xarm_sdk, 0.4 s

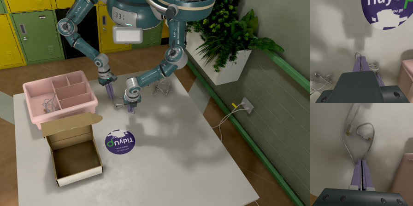R 214 -31 765, 5 25 -97, 89 -46 -8, 3. L 288 122 805, -20 -13 -97, 64 -77 -3, 3. Camera 1058 471 1762, -66 -19 -72, -38 92 10
right.set_servo_cartesian([214.3, -31.4, 764.7, -175.4, -14.2, 61.7])
right.set_gripper_position(27)
left.set_servo_cartesian([288.4, 121.8, 804.5, -178.3, 13.7, 40.3])
left.set_gripper_position(31)

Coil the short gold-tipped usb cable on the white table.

right.set_servo_cartesian([214.2, -31.2, 764.6, -175.4, -14.2, 61.7])
right.set_gripper_position(144)
left.set_servo_cartesian([292.1, 125.7, 811.3, -175.2, 13.0, 61.3])
left.set_gripper_position(0)
